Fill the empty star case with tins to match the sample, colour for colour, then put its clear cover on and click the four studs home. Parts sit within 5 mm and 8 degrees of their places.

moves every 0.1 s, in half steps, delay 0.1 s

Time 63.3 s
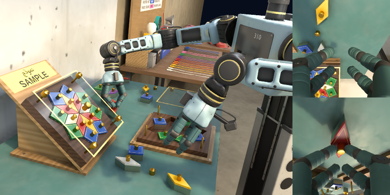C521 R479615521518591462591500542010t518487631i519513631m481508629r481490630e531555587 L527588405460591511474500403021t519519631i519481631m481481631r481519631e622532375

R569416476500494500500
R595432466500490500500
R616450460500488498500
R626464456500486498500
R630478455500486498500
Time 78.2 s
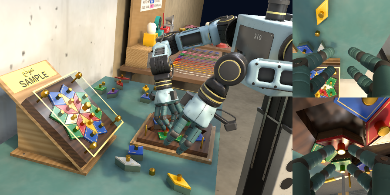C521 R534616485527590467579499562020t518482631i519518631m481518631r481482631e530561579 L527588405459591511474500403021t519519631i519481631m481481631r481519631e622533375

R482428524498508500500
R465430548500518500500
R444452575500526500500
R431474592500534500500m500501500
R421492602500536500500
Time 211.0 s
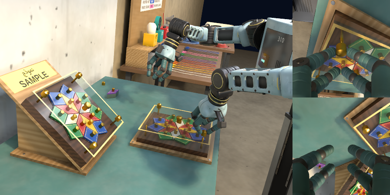C521 R518588539465590476557500418021t519481631i519518631m481519631r481481631e583552612 L558606467493590542401500483014t518515630i519485631m481491629r481508628e599533380

L502506498
L502508500
L502510500
L502514500
L502514500e491496506
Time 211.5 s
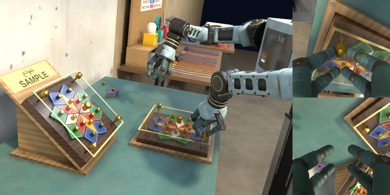C521 R518588539465590476557500418021t519481631i519518631m481519631r481481631e583552612 L558608466493590542401500483014t518515630i519485631m481491629r481508628e599534380

L502510500e493498506
hold
hold
hold
hold
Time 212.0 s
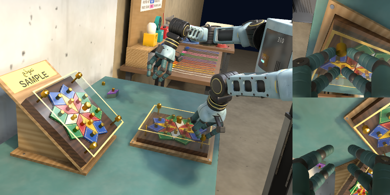C521 R518588539465590476557500418021t519481631i519518631m481519631r481481631e583552612 L558610466493590542401500483014t518515631i519485631m481491629r481508628e598534381

Lt500492497i500512496m500504498r500496498
Lt500483492i500526487m500518490r500482490
Lt500473485i500539474m500531478r500469478
Lt500471482i500542468m500532474r500468474
L502500500t500471482i500543467m500532474r500468474
L504506499
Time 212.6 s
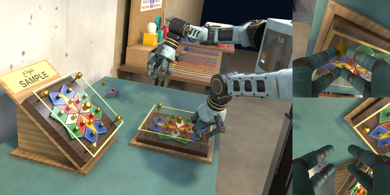C521 R518588539465590476557500418021t519481631i519518631m481519631r481481631e583552612 L558610466493590542401500483011t518513629i519486630m481494627r481504627e598534381

L504512499t501472483
L504516499
L502518500
L502518500
L502516500500500498500
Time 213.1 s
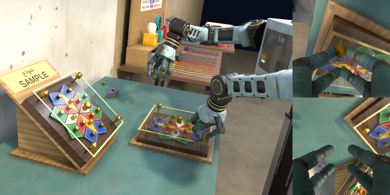C521 R518588539465590476557500418021t519481631i519518631m481519631r481481631e583552612 L558611466492590542401500483010t519513629i519486630m481494627r481504627e598534381

R500500498 L502510500
L502504500
L502500500
L504496499
hold
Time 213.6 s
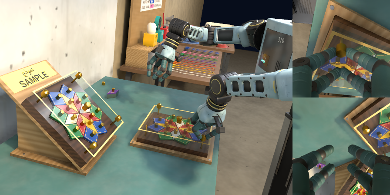C521 R518588539465590476557500418021t519481631i519518631m481519631r481481631e583552612 L558611466493591541401500483011t519513629i519486630m481494627r481504627e597534381

hold
hold
Lt500484493i500525487m500518489r500482489
Lt499500500i500499500m500501500r500501500
Lt500502500i500498500m500498500r500502500
Lt500502500i500497500m500498500r500502500
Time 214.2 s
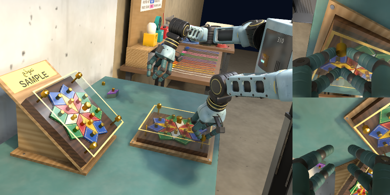C521 R518588539465590476557500418021t519481631i519518631m481519631r481481631e583552612 L558610466493591542401500483012t519514630i519486630m481494627r481505627e598534381

hold
hold
L502484500t500499499
L502458500
L502434500
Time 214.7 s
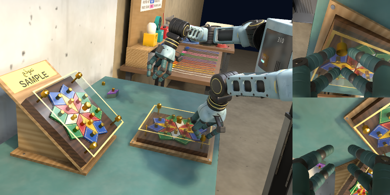C521 R518588539465591476557500418021t519481631i519518631m481519631r481481631e583552612 L558609466493591542401501483018t519517630i519483630m481491628r481507627e598534381

L502422502m500497501r500505501
L502434502t500501501i500499500m500493502r500508502
L500460500t500502502m500492503r500510503
Lt500502502i500498501m500493503r500508503
L502496500t500502501m500495502
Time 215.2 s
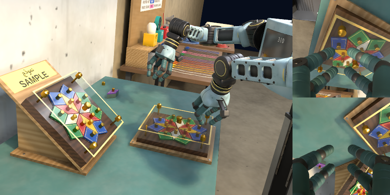C521 R518588539465590476557500418021t519481631i519518631m481519631r481481631e583552612 L558597466493591542401500483019t519517630i519482630m481486630r481514629e601530379

Lr500503501
Lm500498500
Lr500502500 B501500501
Lm500499500 B508497510
B521492525
B534488540
